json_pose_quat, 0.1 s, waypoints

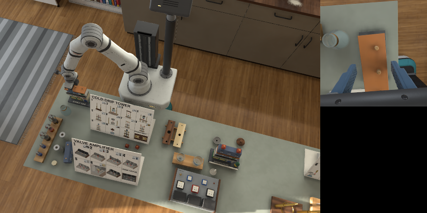R 173 -430 948, 0 -14 -99, -100 0 0, 64. Base. Camera 824 285 2474, -39 -7 -92, -24 97 3
{"arm": {"position": [0.173, -0.430, 0.948], "rotation": [0.049, 0.704, -0.707, 0.048], "gripper": 0.064}, "base": [0.000, 0.000, 0.000]}

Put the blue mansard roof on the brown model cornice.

{"arm": {"position": [0.192, -0.425, 0.968], "rotation": [0.045, 0.674, -0.736, 0.040]}}
